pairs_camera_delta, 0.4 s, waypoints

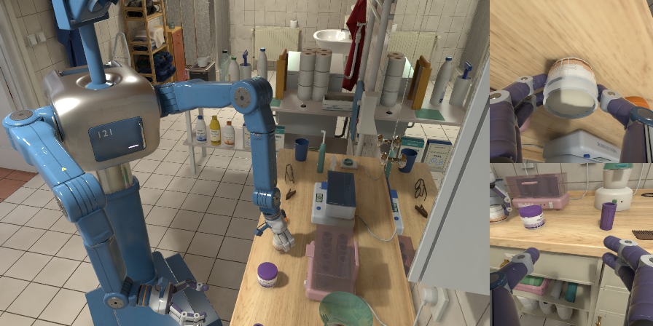R -124 403 1017, 98 16 11, 1 54 -84, 80, tips 0 -49 146, 12 47 147, -12 48 147. L 132 274 1251, 27 72 64, -51 -46 73, 51, tips 0 35 145, 12 -35 146, -12 -33 146. Camera 1733, -1 -84 -54

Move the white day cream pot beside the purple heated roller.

R: position x=+0 y=+0 z=+0 grip=+1 thumb thumb_x=+0 thumb_y=+0 thumb_z=+0 index index_x=+0 index_y=+0 index_z=+0 middle middle_x=+0 middle_y=+0 middle_z=+0 | L: position x=-2 y=-50 z=-35 rotation rx=+0.0 ry=+0.1 rz=-0.1 grip=-15 thumb thumb_x=+0 thumb_y=-27 thumb_z=-8 index index_x=+0 index_y=+23 index_z=-6 middle middle_x=+0 middle_y=+20 middle_z=-5
